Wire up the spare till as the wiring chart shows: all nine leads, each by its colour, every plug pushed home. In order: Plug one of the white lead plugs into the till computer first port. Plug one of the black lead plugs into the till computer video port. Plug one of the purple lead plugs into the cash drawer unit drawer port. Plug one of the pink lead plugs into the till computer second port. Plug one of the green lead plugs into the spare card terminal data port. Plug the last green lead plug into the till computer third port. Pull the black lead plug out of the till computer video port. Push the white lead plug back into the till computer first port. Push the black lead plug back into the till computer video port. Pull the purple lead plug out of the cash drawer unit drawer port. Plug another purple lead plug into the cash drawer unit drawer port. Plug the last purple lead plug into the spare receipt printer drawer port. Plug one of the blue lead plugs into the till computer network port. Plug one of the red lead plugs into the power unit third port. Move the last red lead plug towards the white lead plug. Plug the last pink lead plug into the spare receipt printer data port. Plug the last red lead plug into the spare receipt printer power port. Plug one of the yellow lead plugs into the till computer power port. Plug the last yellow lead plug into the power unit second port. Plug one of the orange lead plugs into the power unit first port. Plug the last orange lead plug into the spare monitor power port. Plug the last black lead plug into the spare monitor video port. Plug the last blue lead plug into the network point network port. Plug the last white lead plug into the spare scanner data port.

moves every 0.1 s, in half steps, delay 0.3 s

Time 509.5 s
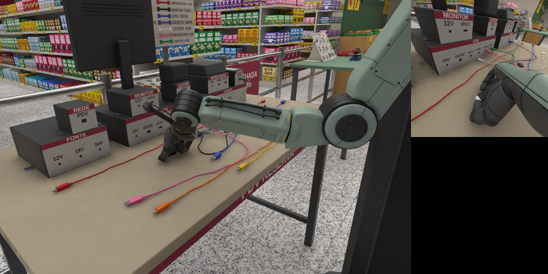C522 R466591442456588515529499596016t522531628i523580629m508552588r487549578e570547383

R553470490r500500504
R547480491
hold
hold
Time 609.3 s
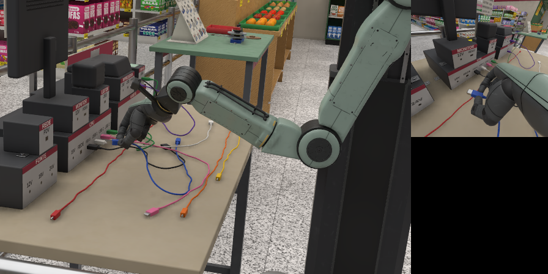C516 R452618632452587489475498597003t524540628i525569631m508554575r486552567e572598602

R503498512 B505500500
R503498510 B505500500
R501500508 B504500500
R501500506 B504500500
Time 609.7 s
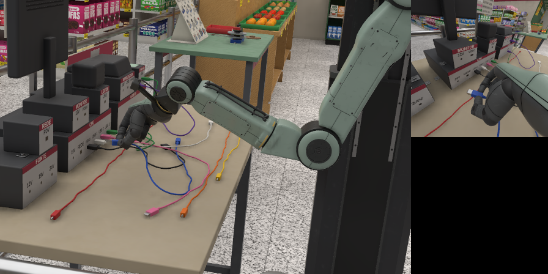C516 R452618632452587489475498597003t524540628i525569631m508554575r486552567e572598600

R501500506
B502500500
hold
R500500502 B501500500
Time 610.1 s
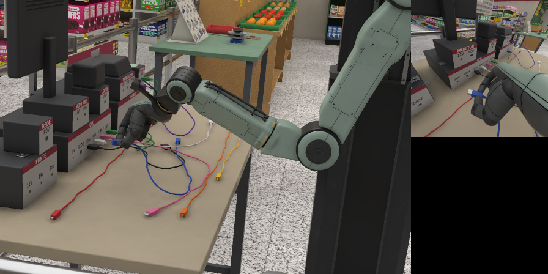C516 R452618632452587489475498597003t524540628i525569631m508554575r486552567e572598598

hold
hold
R496512522500512500500
R490522541500526500500
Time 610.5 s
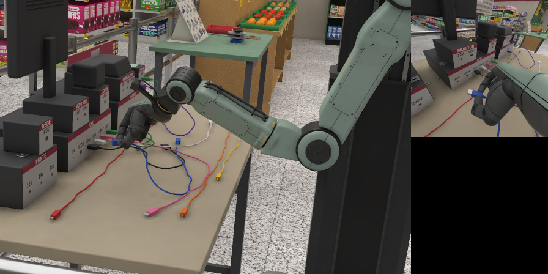C516 R452618632452587489475498597003t524540628i525569631m508554575r486552567e572598598

R485526547500530500500
R483530547500530500500t501512494i502490494
R480530542500530500500t501514493i502488493
R476530540502530500500t501516492i502486492
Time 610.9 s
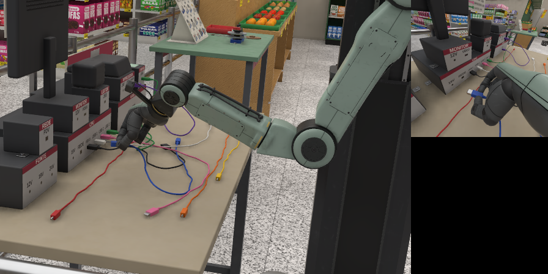C516 R451621638451587495487499599003t524540628i525569631m508554575r486552567e569597598

R470530535502530500500t502518491i503484491
R465528529500530500500t502520489i504482489
R462524522500522500500t502521488i504481488
R464520515500510500500
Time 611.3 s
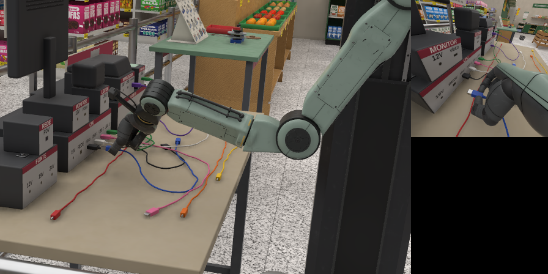C516 R445628648451587506510499600003t524540628i524569631m508554575r486552567e560593600

R481510506
R496502502
Rt502519490i503482489
Rt501515492i502486492m500500499r500501499
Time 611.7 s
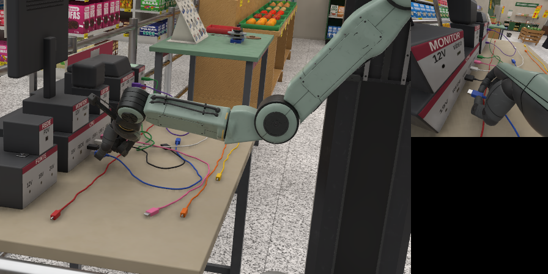C516 R437634652452587512523499597002t524540628i525569631m508554575r486552567e547585602

R498500500t501510495i501490495
R490500503503498494500t500509496i501491496
R479500506505496490500
R480498504505494492500t501510495i502490495m500500501r500499501
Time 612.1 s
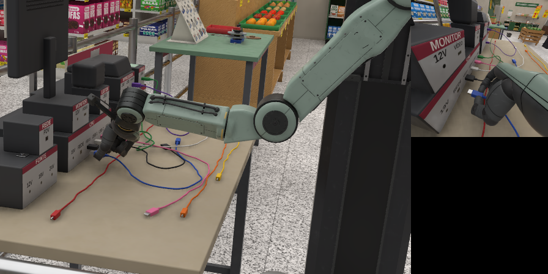C516 R437634653452587512523499597003t524540628i524569631m508554575r486552567e546584602

R484500502503496494500t501509495i502491495
R488500503
R490498501
R492500501
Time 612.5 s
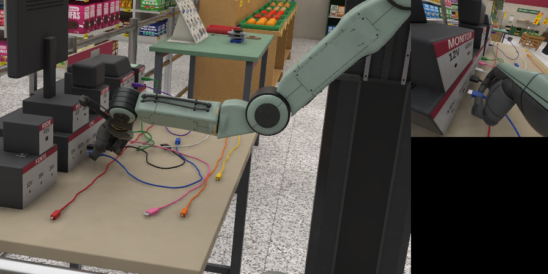C516 R434634653457589513520495598003t524540628i524569631m508554575r486552567e542580602

R492498501
R492498501
R494500501
hold
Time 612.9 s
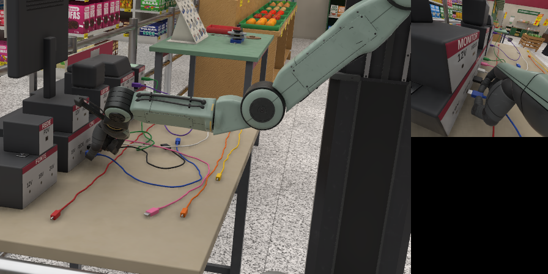C516 R431634654457589513519495598003t524540628i525569631m508554575r486552567e538578603

Rt501510495i501490495
R498500500t502513494i502488494
Rt502512494i502489494
Rt502513494
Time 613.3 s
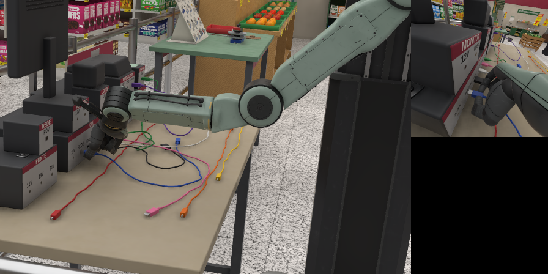C516 R430634654457589513520495598003t524540628i525569631m508554575r486552567e537576603

Rt502516492i503486491
R496500500500506502500t502518491i503484490
R494500499502512504500t503520490i504482489
R494498499502512504500t503520489i503481488
R492498499502510504500i501480487
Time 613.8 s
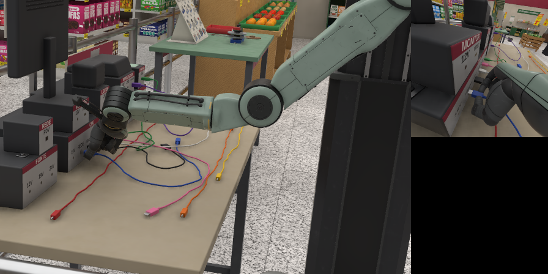C516 R430634654457589513520495598003t524540628i524569631m508554575r486552567e537576603

R492500501
hold
R494500501
R492500501
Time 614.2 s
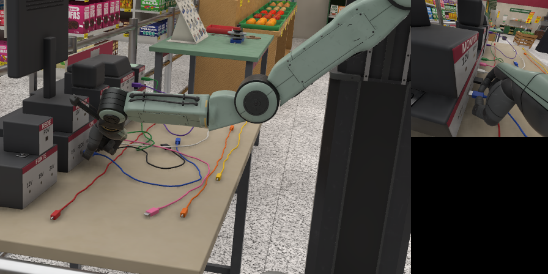C516 R430634654456588518528494596002t522541628i524569631m508554575r486552567e534573602

R492498501
R490498501
hold
R488498501
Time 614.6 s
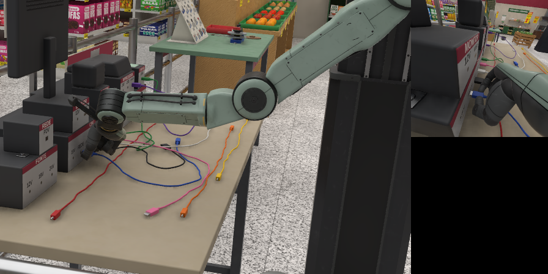C516 R429634654456588518528494596002t522541628i524569631m508554575r486552567e533572602

R486498503
R486498503
R484498502
R484498502
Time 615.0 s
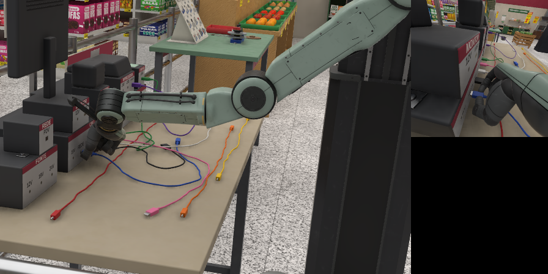C516 R429634654456588518529494596002t522541628i524570631m508554575r486552567e532571603

R486498503
R488498501
hold
R486498503
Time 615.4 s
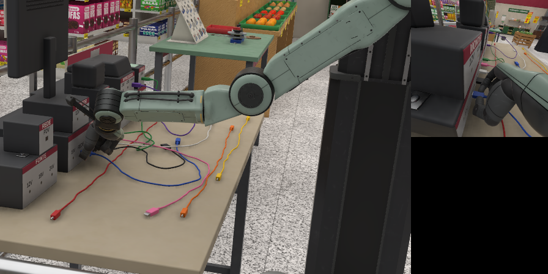C516 R427634655456588518529494596002t521541628i524569631m508554575r486552567e531570603

hold
Rt504519490
hold
hold
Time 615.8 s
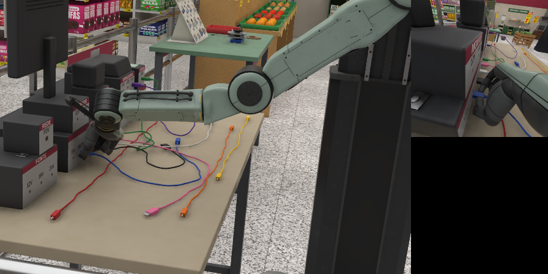C516 R427634655456588518529494596002t521541628i524569631m508554575r486552567e530569603

R494498501t503512495i503487493
R498498500t501502499i500497499
R498498500t500499500i499500500
R498496500i499501500
R502490498t501499500i500501500
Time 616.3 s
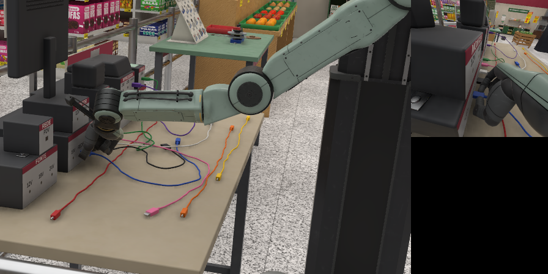C516 R427634655456588518529494596002t521541627i526569631m508554575r486552567e530569603

R506480499t501499500i500501500
R516470498t500495501i499504499
R525460494t500496500i499506499m500499503r500499503
R529460487500492498500t501498500m500499507r500497507
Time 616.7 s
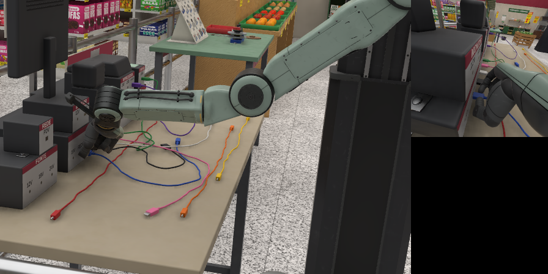C516 R427632655456588518528494596005t521539628i524571632m508554575r486552567e531570603

R530464479500484498500t501501500i500502500r500497508
R531468471500480500500m500500507r500498508
R524468460500474500500t501501501m500500507r500500506
R519470450500468500500m500499506
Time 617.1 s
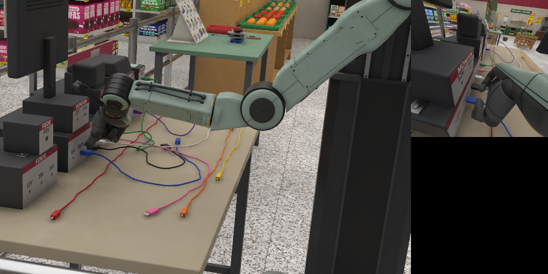C516 R433624652455588516524494597010t521535628i523576631m508553580r487549572e538577602

R514476443498466500500m500499504
R508480440498464500500
R502484440500464500500m500500501
R500488442500466500500
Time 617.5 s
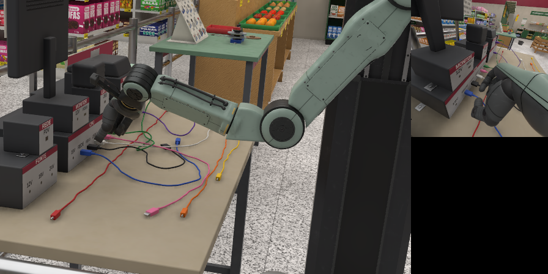C516 R438617642453588506503494600009t522537629i524576631m508552588r486549579e550587599

R500490442498466500500
R498490440498464500500
R496494439498464502500
R492496441498466502500
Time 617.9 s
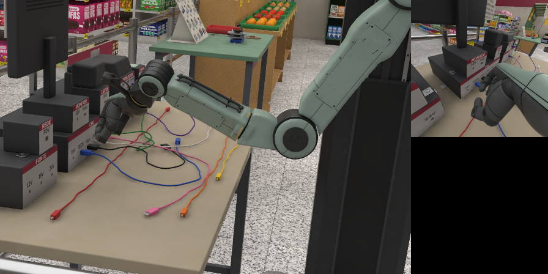C516 R438613628453588494476495597009t522537629i524576631m508552589r486549579e557591597

R490498441498466500500
R490500439498464498500
R488502439498464500500
R488504440498466500500
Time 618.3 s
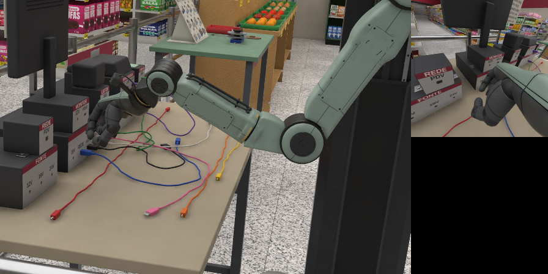C516 R437612614457588481451495587009t522537629i524576631m508552589r486549579e561594596

R488508440498466500500
R486510440498466500500
R486514442498466500500
R484516442498464500500
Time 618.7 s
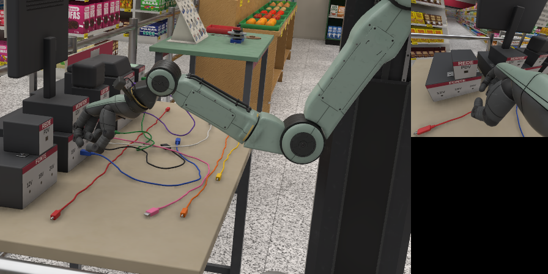C516 R435613600465588469430496571009t522537629i524576631m508552589r486549579e561593595

R484520442498464500500
R485526444498466498500
R487534448498466498500
R486540456498470500500
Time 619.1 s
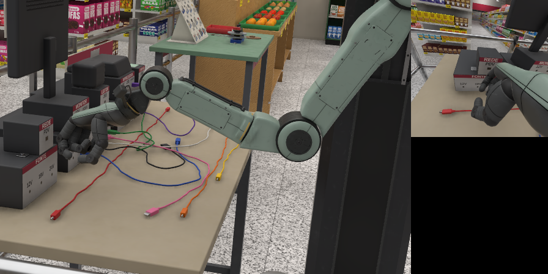C516 R432616586475588461413497549009t522537629i524576631m508552589r486549579e558592595

R489554469500484500500
R494556479500494500500
R499532490
R500508498
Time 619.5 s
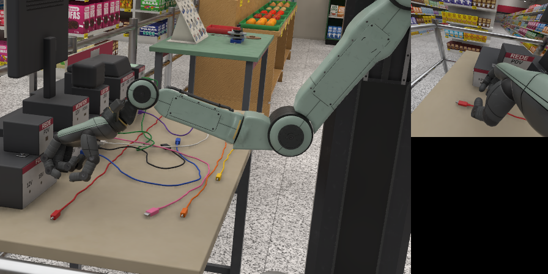C516 R430624575486588456404498527009t522537629i524576631m508552589r486549579e554589594

hold
hold
R498510482
R495520465
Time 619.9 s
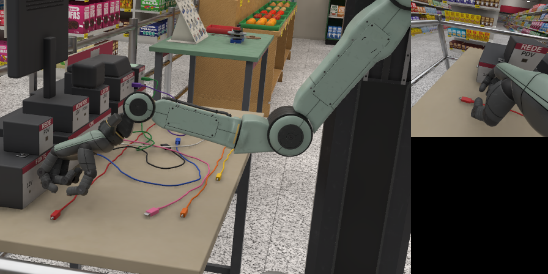C516 R429630573486588455403498526009t522537629i524576631m508552589r486549579e553589594

R495528467
R496530478498500500500
R498528484
R499526492
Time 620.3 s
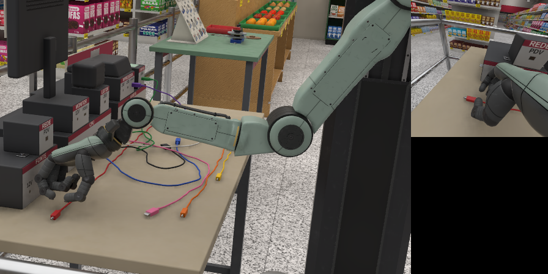C516 R429633568486588455403498526009t522537629i524576631m508552589r486549579e553589592

R500522496
R500518498
hold
hold
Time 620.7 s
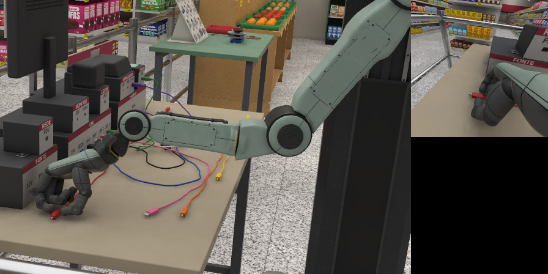C516 R428640565487588454403499526009t522537629i524576631m508552589r486549579e552588591

hold
Rt499502501i500496500
R502510500t499504501i500495500
Ri500495500
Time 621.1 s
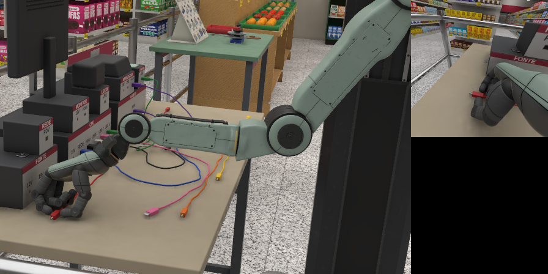C516 R428640565486588454403499526008t523537628i524576631m508552589r486549579e552588591

Ri501495500
Ri501495500
Rt499502500i501495500
Rt499501499i501497498
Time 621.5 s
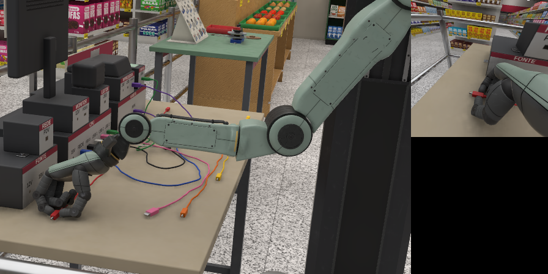C516 R428640565486588454403499526003t524540628i524571631m508552589r486549579e552588591

Rt500510495i502490494m500500497r500500497
Rt501518491i503484489m500500496
Rt501519490i503483489r500500496
Rt501520490i503481488m500500496r500500497
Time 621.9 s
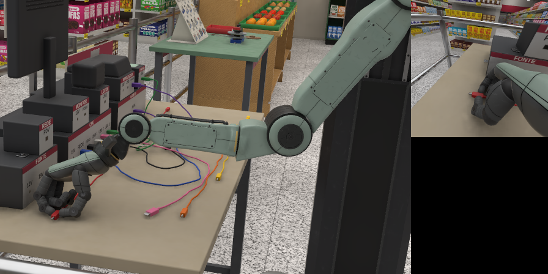C516 R428640565486588454403499526001t524540628i525568631m508552589r486549579e552588591

Rm500500496r500500497
Rm500500496r500500497
Rm500500496r500501497
R502494500500502500500
